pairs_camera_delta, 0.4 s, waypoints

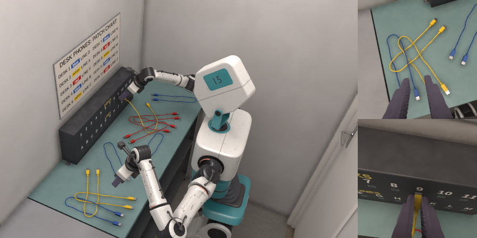R -315 -123 2074, -62 41 67, 37 -60 71, 13. L -257 262 1576, -46 51 73, 50 -53 69, 28. Camera 1472, 12 -74 -66

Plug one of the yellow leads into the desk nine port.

R: position x=-13 y=-5 z=+3 rotation rx=+0.3 ry=-0.7 rz=+0.7 grip=-13 | L: position x=-2 y=+0 z=+1 rotation rx=+0.0 ry=+0.1 rz=-0.1
